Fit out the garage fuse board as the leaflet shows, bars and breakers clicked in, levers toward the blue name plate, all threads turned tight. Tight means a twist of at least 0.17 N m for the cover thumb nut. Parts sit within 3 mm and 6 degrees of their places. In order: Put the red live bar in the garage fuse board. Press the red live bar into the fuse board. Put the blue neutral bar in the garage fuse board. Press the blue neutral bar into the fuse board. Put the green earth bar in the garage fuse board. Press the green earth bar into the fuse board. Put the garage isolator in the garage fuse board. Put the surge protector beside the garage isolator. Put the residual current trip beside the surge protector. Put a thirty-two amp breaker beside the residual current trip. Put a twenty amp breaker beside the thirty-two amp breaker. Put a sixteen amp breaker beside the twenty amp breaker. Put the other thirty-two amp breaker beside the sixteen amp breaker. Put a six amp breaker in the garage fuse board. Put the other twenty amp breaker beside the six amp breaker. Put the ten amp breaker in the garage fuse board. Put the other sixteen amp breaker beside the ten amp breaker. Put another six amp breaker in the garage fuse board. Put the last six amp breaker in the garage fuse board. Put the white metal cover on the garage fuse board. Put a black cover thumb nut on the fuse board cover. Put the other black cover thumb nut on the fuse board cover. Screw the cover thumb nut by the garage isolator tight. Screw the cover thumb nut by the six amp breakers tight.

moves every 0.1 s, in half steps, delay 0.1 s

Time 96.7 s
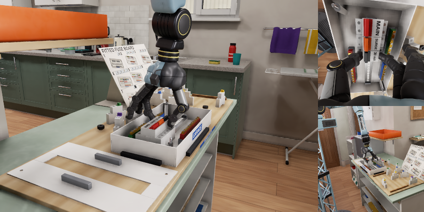C517 R505566436492600504409491541038t500467675i530595676m500529677r470594676e499388393

Rt500523492m500467486
Rt500522493m500469488
R500494500t500511497m500483495
R500496500t500501500m500499500
R500490500t500499500m500501500
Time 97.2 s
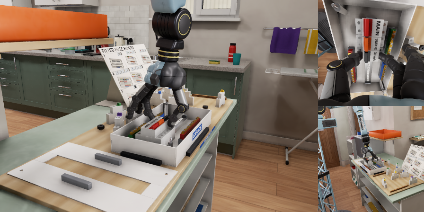C517 R505565436492600504409491541040t500466676i530595676m500530678r470594676e500388393

R501480502
R503468517t500500499m500500499
R508460542499502498500t500500499m500501499e506460543
R513464574t500496500i500502499m500505500r500502499e505464572
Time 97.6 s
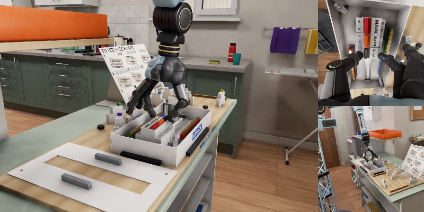C517 R505560440492600504409491541042t500465675i530595676m500530677r470594676e500383396

R518474604t500492500i500515492m500509500r500515492e506476600
R522488623499500498500t500489501i500517491m500512501r500520489e509490620
R522494630t500490500i500516490m500511500r500520488e514496624
R522496630499502498500i500515489m500507500r500515489e519500620
